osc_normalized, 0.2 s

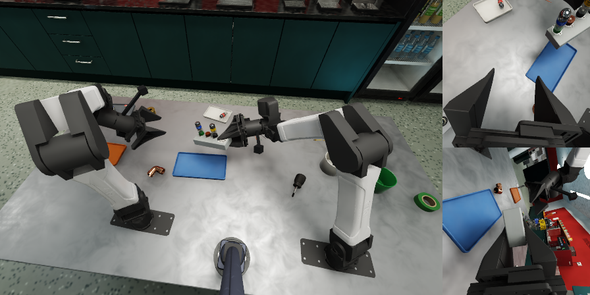R 325 88 979, -25 95 -18, 14 22 97, 24. L 353 316 991, 39 -56 -73, -84 -54 -3, 75. Camera -86 13 1488, 60 11 -79, 18 -98 0

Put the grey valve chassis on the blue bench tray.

[-0.078, -0.054, -0.002, -0.009, -0.070, 0.026, 0.64, -0.062, -0.133, -0.003, 0.097, -0.013, -0.188, -0.99]
